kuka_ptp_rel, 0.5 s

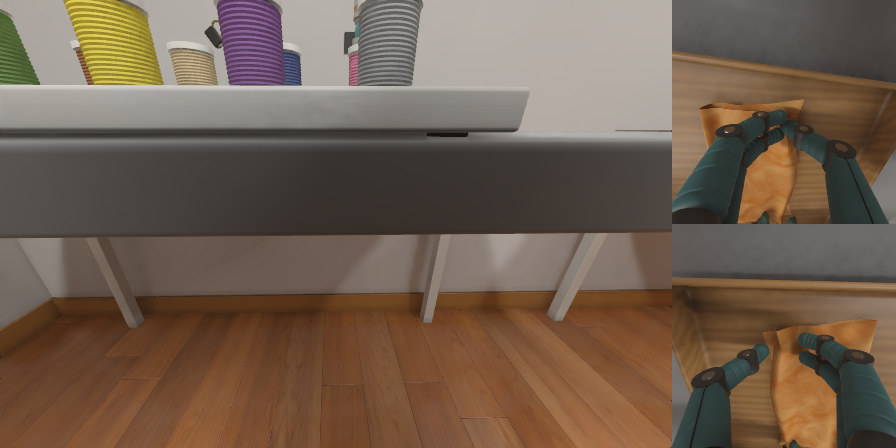R joints 135 33 -78 41 -86 95 32, 697 -59 32, 8 0 -100, -99 -10 -8, 32, tips 0 -25 146, 12 24 147, -12 24 147. L joints 132 49 -77 61 -85 96 48, 676 140 33, 8 0 -100, 99 10 8, 0, tips 0 6 144, 12 -5 146, -12 -7 146. Torso joints 243. Base. Head 0 23. Camera 176 0 3, 92 0 -39, 0 -100 0

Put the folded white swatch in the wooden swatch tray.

R: PTP_REL {A1 0.65, A2 -1.92, A3 -0.12, A4 -4.52, A5 -0.13, A6 0.38, A7 -2.50}
R: GRIP(35.8)
L: PTP_REL {A1 0.43, A2 -0.99, A3 -0.04, A4 -2.29, A5 -0.10, A6 0.33, A7 -1.23}
L: GRIP(37.4)
L: SET_thumb({thumb_x 0.0, thumb_y 12.7, thumb_z 1.4})
L: SET_index({index_x 0.0, index_y -11.5, index_z 1.1})
L: SET_middle({middle_x 0.0, middle_y -11.6, middle_z 1.1})
